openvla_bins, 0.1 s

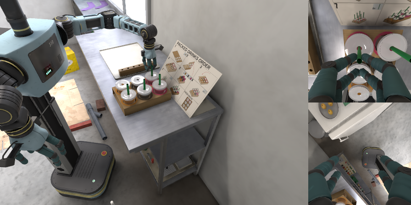R -334 162 558, -1 71 70, -100 -5 3, 84, tips 18 -50 132, 19 50 131, -19 50 131, -19 -50 131. L -28 -213 1127, 0 71 70, 46 62 -63, 6, tips 18 11 131, 19 -12 131, -19 -7 130, -19 6 130. Base. Camera 1698, 1 -71 -70

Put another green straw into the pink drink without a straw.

128 128 128 128 128 128 192 128 128 128 128 128 128 128 128 128 128 128 128 128 128 128 128 128 128 0 128 128 128 128 128 128 128 128 128 128 128 128 128 128 128
